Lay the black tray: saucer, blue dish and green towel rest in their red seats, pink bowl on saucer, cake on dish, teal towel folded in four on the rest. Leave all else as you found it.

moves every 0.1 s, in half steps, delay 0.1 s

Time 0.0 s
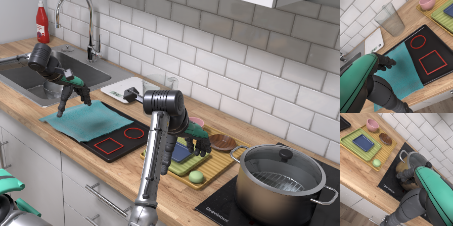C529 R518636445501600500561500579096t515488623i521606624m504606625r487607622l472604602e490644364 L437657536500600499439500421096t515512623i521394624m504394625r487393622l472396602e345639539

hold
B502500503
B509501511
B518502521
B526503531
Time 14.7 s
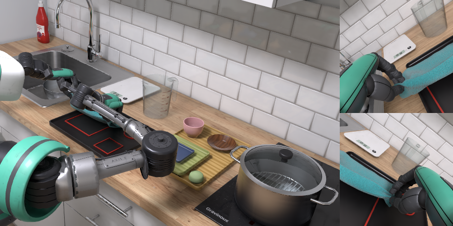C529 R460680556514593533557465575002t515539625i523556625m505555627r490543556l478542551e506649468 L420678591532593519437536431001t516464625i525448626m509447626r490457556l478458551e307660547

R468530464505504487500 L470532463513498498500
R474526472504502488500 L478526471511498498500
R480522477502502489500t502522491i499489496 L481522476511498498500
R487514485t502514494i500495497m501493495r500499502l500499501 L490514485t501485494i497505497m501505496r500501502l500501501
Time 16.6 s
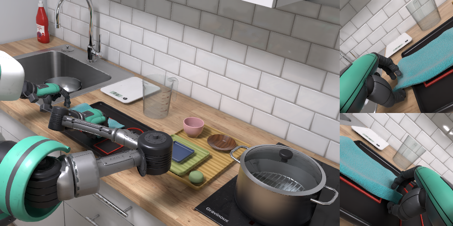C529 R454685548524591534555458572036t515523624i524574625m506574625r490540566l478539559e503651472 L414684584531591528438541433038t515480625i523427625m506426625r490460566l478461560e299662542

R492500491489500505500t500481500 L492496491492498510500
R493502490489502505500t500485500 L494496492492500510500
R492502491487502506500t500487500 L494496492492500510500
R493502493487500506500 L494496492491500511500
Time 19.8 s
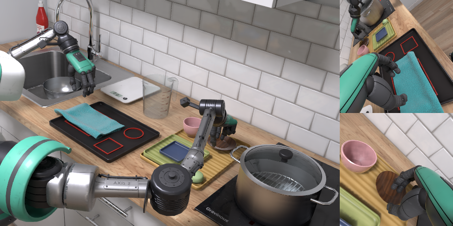C529 R557679538507599510551487585030t515524625i524569626m506569625r490541566l479539560e513651435 L434660576500600499422501562047t515484624i523423625m506423625r490460566l478461560e353646554

L502496499
hold
hold
hold
L511522498500502500500
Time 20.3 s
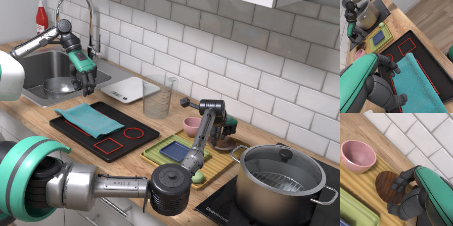C529 R557678538508599510551487585030t515524625i524569626m506569625r490541566l479539560e513651434 L435660576500600499424500565047t515484624i523423625m506423625r490460566l478461560e355645554

L523546494500508500500
L534574489500512500500
L540584487500514500500e525530495
L532582490500510500500
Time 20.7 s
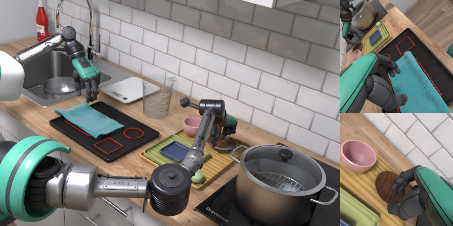C529 R557678538508599510551487585030t515524625i524569626m506569625r490541566l479539560e513651434 L440670574500600499428500569047t515484624i523423625m506423625r490460566l478461560e359650553

R500498500 L522568493500508500500
L509556496
L503546498
L500526500
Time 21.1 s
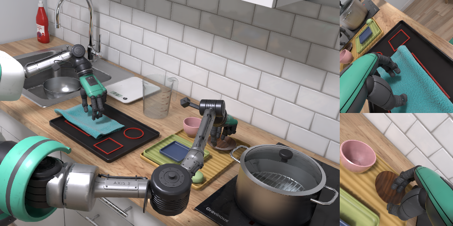C529 R557678538508599510551487585030t515524625i524569626m506569625r490541566l479539560e513651435 L444684573499600499431500572047t515484624i523423625m506423625r490460566l478461560e360656552

hold
hold
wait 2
L499502498
L499504498
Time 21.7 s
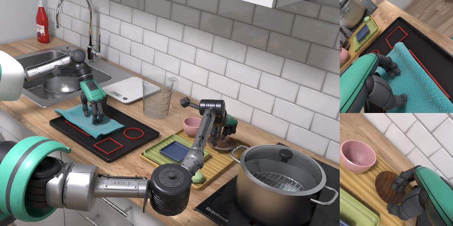C529 R557678538508599510551487585030t515524625i524569626m506569625r490541566l479539560e513651435 L444686573500600499431500572046t515484624i523423625m506423625r490460566l478461560e360657553

L500508500
L498508501
L500510500
hold
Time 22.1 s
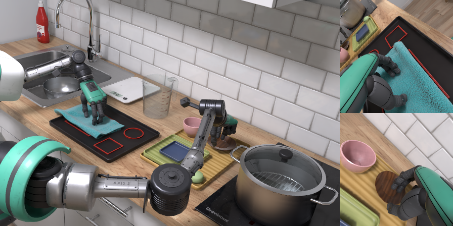C529 R557678538508599510551487585030t515524625i524569626m506569625r490541566l479539560e513651435 L444687573500600499431500572046t514484624i523423625m506423625r490460566l478461560e360657553

L498508501t501499500
L498508501i501499500
Lt501495500i500505500m500504500
hold
Lt500495500m500504500
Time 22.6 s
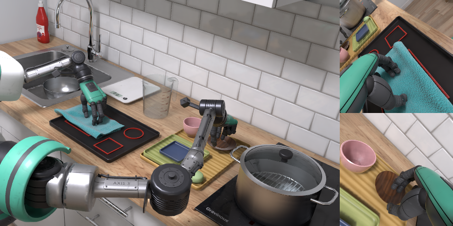C529 R557678538508599510551487585030t515524625i524569626m506569625r490541566l479539560e513651435 L444687573500600499431501572044t515483624i524424625m506424625r490460566l478461560e360657553

Lt500495500i500505500m500504500
Lt500495500i500505500m500504501
L498510501i500505500m500504501
Lt500495500i500505500m500504501
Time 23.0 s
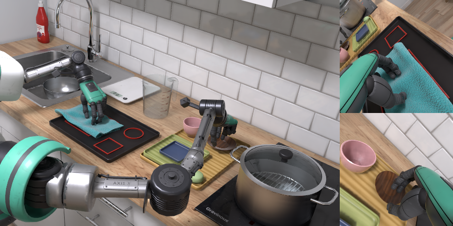C529 R557678538508599510551487585030t515524625i524569626m506569625r490541566l479539560e513651435 L444687573500600499431501572035t515479625i524429625m506429625r490460566l478461560e360657553

L499508503t500495500i500505500m500505500
Lt500494500i500505500m500505500
Lt500494500i500505500m500505500
Lt500494500i500505500m500505500
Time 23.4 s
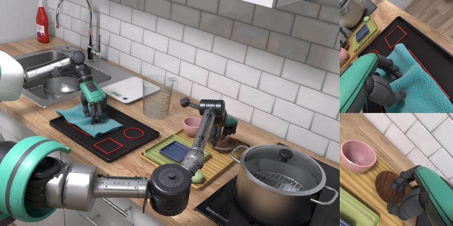C529 R557678538508599510551487585030t515524625i524569626m506569625r490541566l479539560e513651435 L444687573500600499431501572026t515475625i524435625m506434625r490460566l478461560e360657553

L498508501t500494500i500505500m500505500
Lt500493499i500506500m500505500
Lt501492499i500506500m500505500
Lt501492499i500506500m500505500
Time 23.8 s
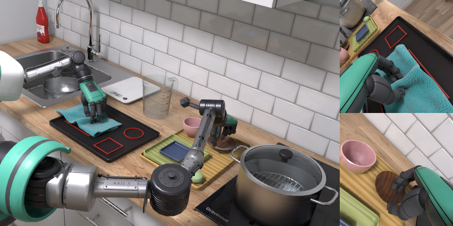C529 R557678538508599510551487585030t515524625i524569626m506569625r490541566l479539560e513651435 L444687573500600499431500572016t514471625i524440626m506439626r490460566l478461560e360657553

Lt501497499i500507499m500506499
Lm500506499
Li500502499m500506499
Li499502499m500501499
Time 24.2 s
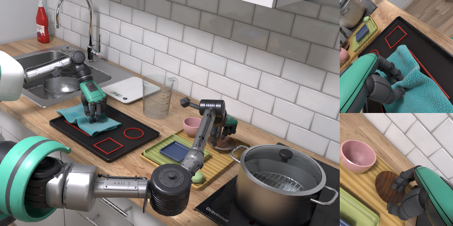C529 R557678538508599510551487585030t515524625i524569626m506569625r490541566l479539560e513651435 L444687572500600499431500572013t515471625i524444626m507443626r490460566l478461560e360657553

Lt501489497i499505498m499504498r500500499l501500499
Lt502481495i498509497m499507496r500500497l501500497
Lt503476492i497512495m499510495
Lr500500497
Li498510496r500500497l501500498
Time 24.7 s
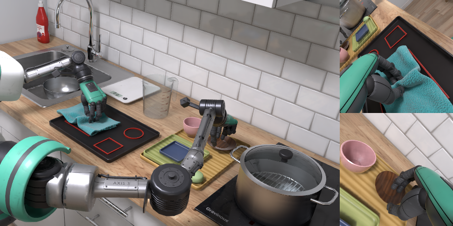C529 R557678538508599510551487585030t515524625i524569626m506569625r490541566l479539560e513651435 L444687573500600499431500572006t515466624i523446625m506445624r490460563l479461557e360657553

Ll501500498
Lr500500497l500500498
Lt502480493i498511496r500500497l500500498
R500502500 L498504501l500500498
R501516502 L498488501m500508497r500499497l500499498
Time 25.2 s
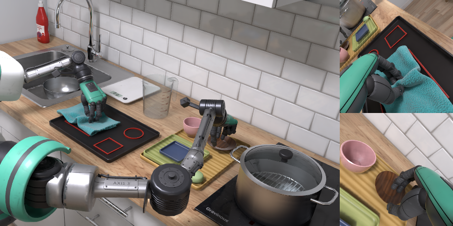C529 R557679538508599510551487585030t515524625i524569626m506569625r490541566l479539560e513651435 L444687573500600499431500572005t515466624i524447625m506445624r490460559l479460553e360657553

R502530503 L500466500t502479493l500499498
R502538503 L500446500m499509497
R501536502 L500432500i497511496m499509496r499499499l500499499
R499532498 L499428498t501478492i497512496l500499499
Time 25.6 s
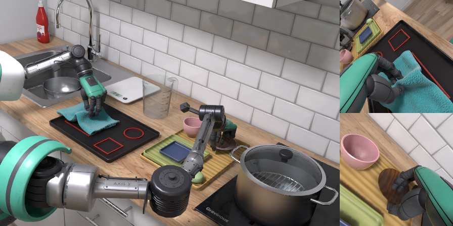C529 R558685539508599510551487585030t515524625i524569626m506569625r490541566l479539560e513652434 L444678573500600499431500572005t516466624i524446625m506446625r490459557l478459552e361653552

R499528498 L499428498r500499499
R499518498 L500430500m499509496r500499499
L501430502m499510496
L504432502i496512495r500499499
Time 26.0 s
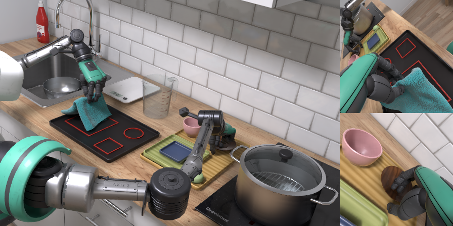C529 R557687539509599512551486585030t515525624i524569626m506570625r490541566l479539560e513653434 L443664573500600499431500572005t516467624i525447626m506446625r490458556l478458551e365645551

L503434501t502477491e520450486
L503442501
L501454502m499509495
Rt500499500 L501476502
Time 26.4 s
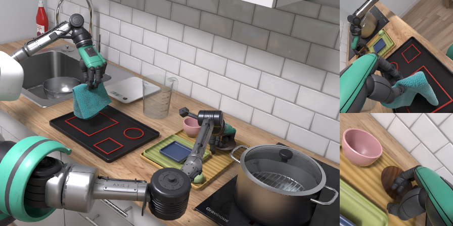C529 R557687539508599512551486585030t515525624i524569626m506570625r490541566l479539560e513653434 L443651573500600499431500572005t516467624i524447626m507447625r490457556l478458551e369637548

L501492502501500502500
Rm500499500
Rt500502500i500497500m500497500 L503500501
Rt500504500i500495500m500495500
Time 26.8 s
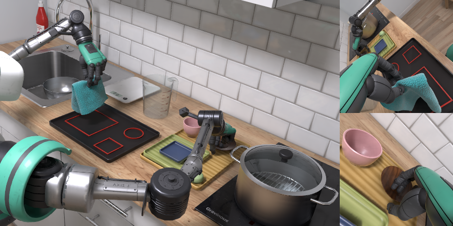C529 R557687539508599512551485585030t515524624i524569625m506569625r490541566l479539560e513653434 L443651573499600500431500572004t516467624i524447626m507447625r490457556l478458551e370636548

R502516499497498502500t500505500i500495500
Rt500505500i500494500m500495500
Rt500504500i500494500m500495500
Rt500504500i500493499m500495500
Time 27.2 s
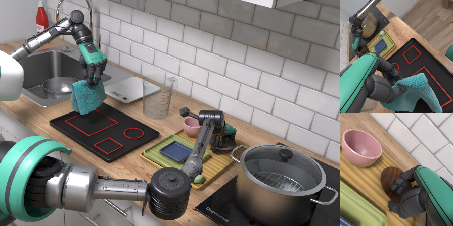C529 R558687539508599512550485585021t515530624i524566626m506565625r490541566l479539560e513653434 L443651573499600500431500572004t516467624i524447626m507447625r490457556l478458551e370636548

Rt500499500i500492499m500495500
Ri500491499m500495500
Rm500499500
Ri499491499m500501500
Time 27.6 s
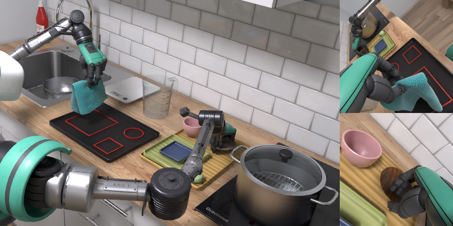C529 R558686539508599513550485585019t515528625i524563627m507562626r490541566l479539560e513653434 L443651573499600500431500572004t516467624i524447626m507447625r490457556l478458551e370636548

Rt500505499i499495498m500498499
Rt501513497i498491497m499494498r500500498l500500498
Rt502521494i498488495m499490496r500500497l501500497
Rt502522493i497485495m499490496
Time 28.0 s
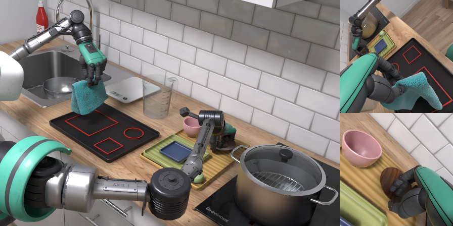C529 R558686539508599513550485585016t515530624i524562626m506560625r490541565l478539558e513653434 L443651573499600500431500572004t516467624i524447626m507447625r490457556l478458551e370636548

Rr500500497l501501497
Ri498488496r500500497
Rl501500498
Ri499490497r500500497l500500498
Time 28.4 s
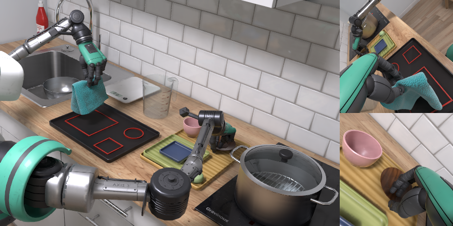C529 R557686539508599513550485585014t514531624i524559625m506559624r490541561l479540555e513653434 L443651573499600500431500572004t516467624i524447626m507447625r490457556l478458551e370636547

hold
Rt503521492r500501497l500500498
hold
Rr500501497l500501498
L505502504
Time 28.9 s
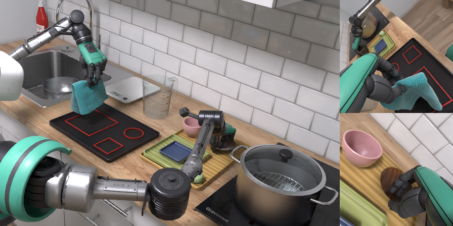C529 R558686539508599513550485585013t515531624i524559625m506559624r490541558l479540552e513653433 L443651573499600500431500572004t516467624i524447626m507447625r490457556l478458551e370636548

hold
Rt502521493r500501499l500501499
hold
hold
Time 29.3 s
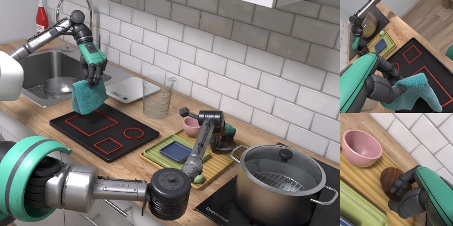C529 R558686539508599513550485585013t515531624i524559625m506559624r490542556l478542551e513653433 L443651573499600500431500572004t516467624i524447626m507447625r490457556l478458551e370635547

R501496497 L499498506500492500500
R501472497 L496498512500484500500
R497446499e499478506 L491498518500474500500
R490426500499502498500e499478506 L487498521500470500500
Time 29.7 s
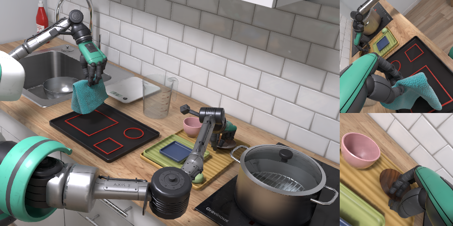C529 R558681539508599511550486585007t515535623i524557625m506558624r490542556l478542551e513651434 L443651575499600499424500565004t515467624i523447626m507447625r490457556l478458551e367636549

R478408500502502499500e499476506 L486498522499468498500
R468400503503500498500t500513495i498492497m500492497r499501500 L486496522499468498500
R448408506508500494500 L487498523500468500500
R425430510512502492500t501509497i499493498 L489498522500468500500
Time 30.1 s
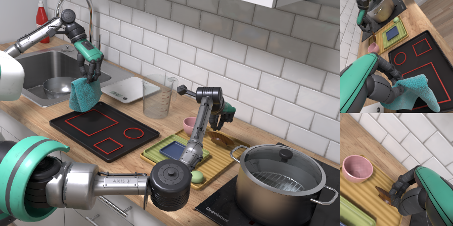C529 R551663539510598515550482585000t515545620i523553624m506552622r490543556l478542551e513647435 L440650580499600499412500547004t514466624i523448626m507447625r490457556l478458551e360638552

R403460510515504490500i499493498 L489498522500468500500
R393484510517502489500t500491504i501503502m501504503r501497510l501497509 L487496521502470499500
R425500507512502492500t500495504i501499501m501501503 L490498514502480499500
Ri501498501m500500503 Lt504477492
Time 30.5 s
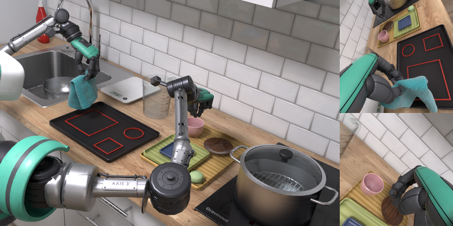C529 R533657542518595524550470581000t515540623i524554625m506554624r490540563l479539557e513647430 L438650584500600499404500529004t513466624i523448626m507447625r490457556l478458551e354639553

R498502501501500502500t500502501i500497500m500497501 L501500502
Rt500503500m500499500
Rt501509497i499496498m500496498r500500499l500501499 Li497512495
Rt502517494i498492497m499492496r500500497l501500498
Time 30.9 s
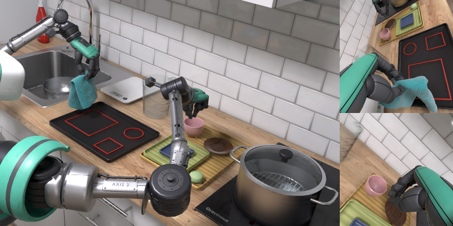C529 R533658542517595525551470581000t515541624i524551625m507552625r491540566l479539559e513648430 L438650584500600499404500528004t513466624i523448626m507446625r490457556l478458551e354639553

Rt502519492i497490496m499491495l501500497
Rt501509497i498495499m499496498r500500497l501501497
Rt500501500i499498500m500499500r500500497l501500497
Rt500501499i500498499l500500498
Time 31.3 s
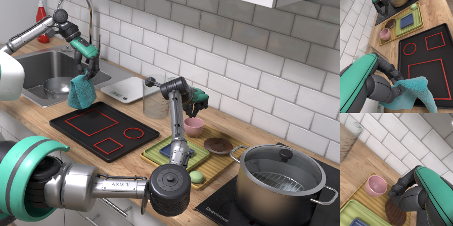C529 R533658542517595525551470581000t515542624i523551626m506550625r491540562l480539555e513648430 L438650584500600499404500528004t513466624i523448626m507446625r490457556l478458551e354639553

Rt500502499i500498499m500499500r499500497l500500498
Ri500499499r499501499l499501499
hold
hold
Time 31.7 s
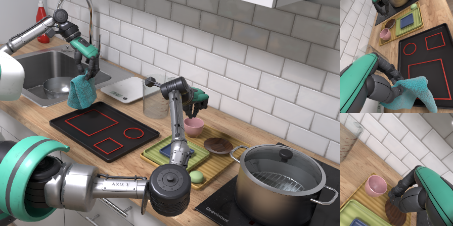C529 R533658542517595525551470581000t515541624i523548625m506550625r490540560l478540554e513648430 L438650584500600499404500528004t513466624i523448626m507446625r490457556l478458551e354639553

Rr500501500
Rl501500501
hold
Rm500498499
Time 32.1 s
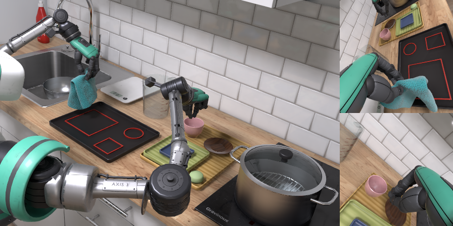C529 R533658542517595525551470581000t515541624i523548625m506550625r490541560l479540555e513648430 L438650584500600499404500528004t513466624i523448626m507446625r490457556l478458551e354639553

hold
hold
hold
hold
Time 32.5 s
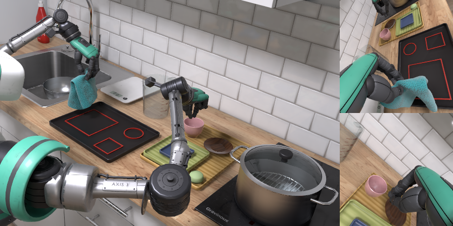C529 R533658542517595525551470581000t515541624i523548625m506549625r490541560l479540555e513648430 L438650584500600499404500528004t513466624i523448626m507446625r490457556l478458551e354639553

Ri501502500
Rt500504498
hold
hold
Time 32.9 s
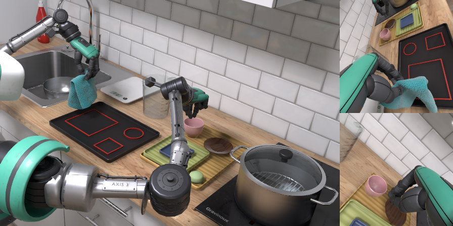C529 R533658542517595525551470581000t514541624i524548625m506549625r490541560l479540555e513648430 L438650584500600499404500528004t513466624i523448626m507446625r490457556l478458551e354639553

Rt500504499
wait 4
R502500499i501504501 L498498501500498500500
R518510490497494502500t500501499m500501500r500500501 L496498505500492500500
R538526481493486505500t500493500i503511502m500510501r500500502l500500502 L493498512500482500500
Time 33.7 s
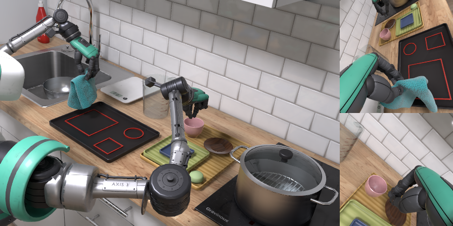C529 R533658542517595525550470581000t514541624i524548625m506549625r490541560l479540555e513648430 L438650584500600499404500527004t513466624i523448626m507446625r490457556l478458551e354639553

R561542473489480505500t499484500i502519501m500517501r500499505 L490498517500474500500
R577554467487474506500t500483501i502521501m500518501r500499505 L489496520500470500500
R581560466486472507500t500488500i500515500m500512500r500499503l500500502 L486496522500468500500
R575562468487474506500i499507499 L487496523500466500500
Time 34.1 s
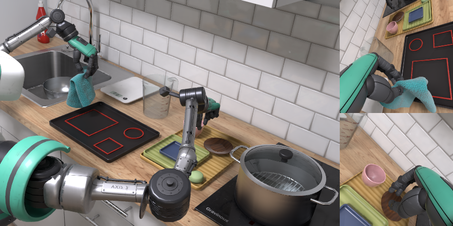C529 R545667536510598519538479590025t514526624i526566627m506566626r490540565l479540557e513650427 L436649588500600499400500510004t512466624i523448626m507446625r490457556l478458551e349639554

R555552477491482504500t500499500 L487496523500466500500
R535538484493488505500i499500499l500500501 L487496523502468499500
R516520492497494502500 L484496523502468499500
Rt501501500l500499501 L486496522500466500500
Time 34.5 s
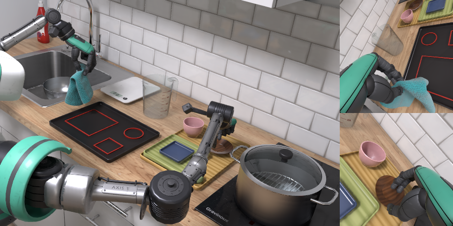C529 R555677532504599513528486595031t514523624i524570626m506569625r490540566l478540558e513651429 L433649593500600499401500486004t512466624i523448626m507446625r490457556l478458551e345639554

Ri499500500 L486496522500466500500
L487496523500468500500e484486499
Rl501500500 L487496523500468500500t506477492
L486496522500466500500
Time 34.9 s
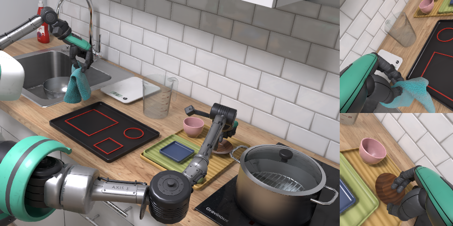C529 R556678531504599513527486595031t515524624i524570626m506569625r490540566l478539559e513651428 L431648598500600499407500464004t511466624i523449625m507446625r490457556l478458551e342637554

L487496521502466499500
L487496523502468499500m498511495
L487496523501468502500
L486496522501468502500
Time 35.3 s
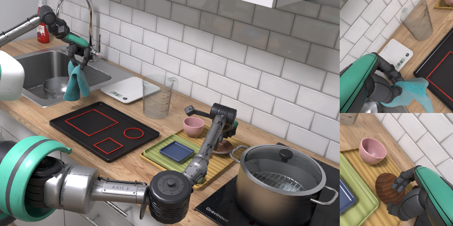C529 R556677531504599513527486595031t515524624i523570626m506569625r490540566l479539559e513651428 L428648602501600499417500444003t510465624i523449625m506446625r490457556l478458551e340636554

L490496517500474500500
L492498513500480500500
Li498511496
L498498501
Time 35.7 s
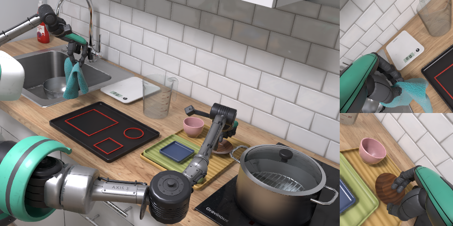C529 R556677531504599513527486595031t515524624i523570626m506569625r490540566l479539559e513651428 L426647606500600499428500430003t509466624i523449625m505446625r490457556l478458551e340635554

hold
Lt508476492m500511495
hold
hold
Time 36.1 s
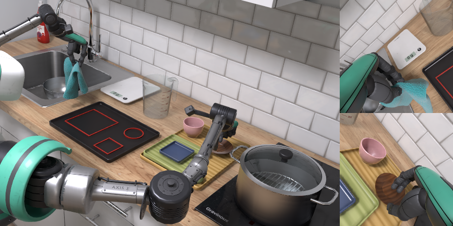C529 R556677531504599513527486595031t515524624i523570626m506569625r490540566l479539559e513651428 L426647606500600500429500430003t509466624i524451625m505446625r490457556l478458551e340635554

Lt508475491m500512494
L498498497i497511495
hold
hold
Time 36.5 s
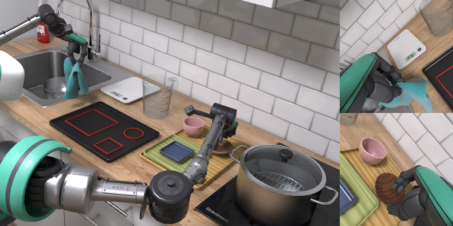C529 R556677531504599513527486595031t515524624i523570626m506569625r490540566l479539559e513651428 L426647605500600500429500430002t509466624i524451625m505446625r490457556l478458551e340635554

hold
Li496509496
hold
hold
